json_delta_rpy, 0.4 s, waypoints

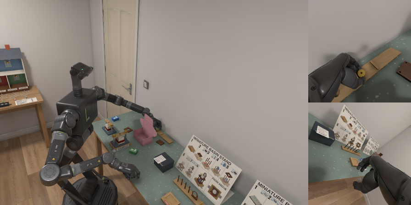R 476 -302 152, 34 -6 -94, 93 16 33, 40, tips 15 20 124, 24 74 125, 6 74 125, -10 40 66, -21 39 60. L 563 421 25, 23 -39 -89, -86 -51 0, 13, tips 15 -26 124, 15 -65 125, 7 -43 74, -9 -40 66, -21 -39 60. Base. Camera 653 -1138 1167, -9 88 -47, 99 14 8

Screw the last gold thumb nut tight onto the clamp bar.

{"right": {"position": {"x": 0.1, "y": 0.0, "z": 0.0}, "thumb": {"thumb_x": 0.1, "thumb_y": -0.2, "thumb_z": 0.0}, "middle": {"middle_x": 0.0, "middle_y": 0.3, "middle_z": -0.1}, "ring": {"ring_x": -0.1, "ring_y": -0.2, "ring_z": 0.2}, "little": {"little_x": 0.3, "little_y": -0.1, "little_z": 0.1}}, "left": {"position": {"x": -0.1, "y": 0.1, "z": 0.1}, "grip": 0.00, "thumb": {"thumb_x": 1.3, "thumb_y": -9.5, "thumb_z": -2.0}, "index": {"index_x": 1.2, "index_y": 9.0, "index_z": -2.0}, "middle": {"middle_x": 0.1, "middle_y": -0.1, "middle_z": -5.1}, "ring": {"ring_x": -0.2, "ring_y": 0.0, "ring_z": -5.2}, "little": {"little_x": 0.9, "little_y": -0.3, "little_z": -3.7}}, "base": {"forward": 0.1, "left": 0.0, "turn_left": 0.0}}
